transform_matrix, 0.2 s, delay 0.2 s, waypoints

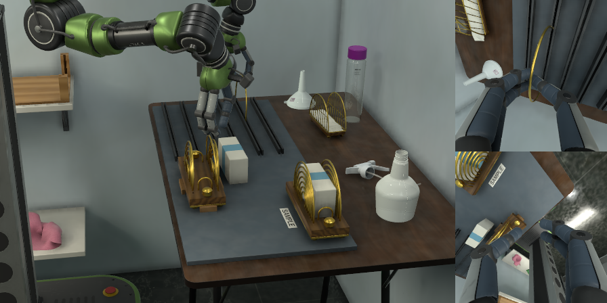R 405 -373 263, 0 0 -100, -64 -77 0, 28, tips 0 -23 145, 12 22 146, -12 22 146. L 582 280 131, 34 0 -94, -94 0 -34, 0, tips 0 5 146, 12 -6 146, -12 -6 146. Base. Camera 180 -1815 888, 15 89 -43, 99 -17 1
right matrix: 0.768 -0.640 -0.002 0.405 -0.640 -0.768 -0.005 -0.373 0.002 0.005 -1.000 0.263; gripper: 0.028; thumb: 0.000 -0.023 0.145; index: 0.012 0.022 0.146; middle: -0.012 0.022 0.146
left matrix: 0.001 -0.942 0.336 0.582 -1.000 -0.003 -0.004 0.280 0.005 -0.336 -0.942 0.131; gripper: 0.000; thumb: 0.000 0.005 0.146; index: 0.012 -0.006 0.146; middle: -0.012 -0.006 0.146
base: 0.000 0.000 0.000

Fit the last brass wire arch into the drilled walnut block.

right matrix: 0.773 -0.635 -0.002 0.404 -0.635 -0.773 -0.006 -0.373 0.002 0.006 -1.000 0.263; thumb: 0.000 -0.024 0.145; middle: -0.012 0.023 0.146
left matrix: 0.001 -0.942 0.337 0.569 -1.000 -0.003 -0.004 0.251 0.005 -0.337 -0.942 0.186; thumb: 0.000 0.001 0.144; index: 0.012 -0.005 0.147; middle: -0.012 -0.004 0.146
base: 0.001 0.000 0.000
